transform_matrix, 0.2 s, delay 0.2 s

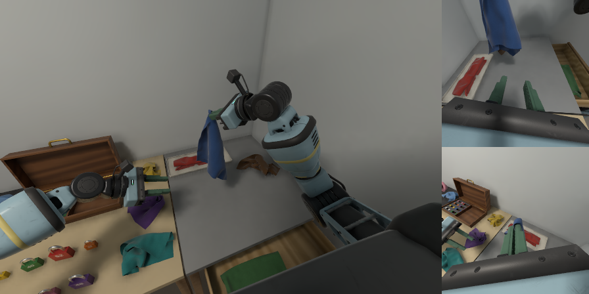R 561 -148 1217, 77 45 -46, 61 -74 29, 2. L 505 48 1010, 18 -87 -47, -95 -4 -30, 36. Base. Head -17 37. Camera 92 -25 1457, 76 -24 -60, -30 -96 0
right matrix: 0.215 0.606 0.766 0.561 0.500 -0.742 0.446 -0.148 0.839 0.287 -0.462 1.217; gripper: 0.002
left matrix: -0.238 -0.954 0.182 0.505 -0.500 -0.040 -0.865 0.048 0.833 -0.296 -0.467 1.010; gripper: 0.036
base: 0.000 0.000 0.000
head: -0.300 0.650

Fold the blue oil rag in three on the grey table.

right matrix: 0.073 0.706 0.705 0.560 0.613 -0.589 0.526 -0.149 0.786 0.394 -0.476 1.218; gripper: 0.003
left matrix: -0.257 -0.951 0.174 0.508 -0.457 -0.039 -0.888 0.047 0.851 -0.308 -0.425 1.014
